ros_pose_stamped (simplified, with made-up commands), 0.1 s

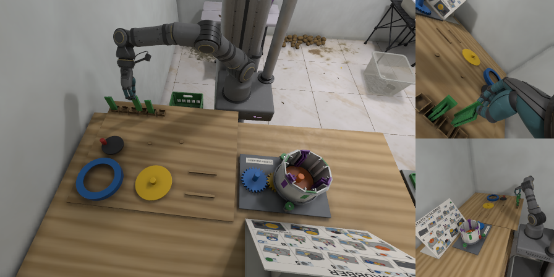R 252 -445 978, 5 0 -100, 100 -4 5, 1, tips 12 34 103, 19 47 105, 6 47 104. Base. Camera 830 -87 1621, -53 -4 -85, -8 100 0
pose: {position: {x: 0.2524, y: -0.4449, z: 0.9785}, orientation: {x: 0.722, y: 0.692, z: 0.016, w: 0.018}}
gripper: {position: 0.0006}
thumb: {thumb_x: 0.0124, thumb_y: 0.0338, thumb_z: 0.1026}
index: {index_x: 0.0195, index_y: 0.0467, index_z: 0.1047}
middle: {middle_x: 0.0056, middle_y: 0.0473, middle_z: 0.1043}
base: {forward: 0.0000, left: 0.0000, turn_left: 0.000}

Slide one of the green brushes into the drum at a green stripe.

pose: {position: {x: 0.2952, y: -0.4186, z: 1.0235}, orientation: {x: 0.714, y: 0.690, z: 0.086, w: 0.084}}
gripper: {position: 0.0000}
thumb: {thumb_x: 0.0144, thumb_y: 0.0448, thumb_z: 0.0986}
index: {index_x: 0.0185, index_y: 0.0387, index_z: 0.1017}
middle: {middle_x: 0.0045, middle_y: 0.0411, middle_z: 0.1020}
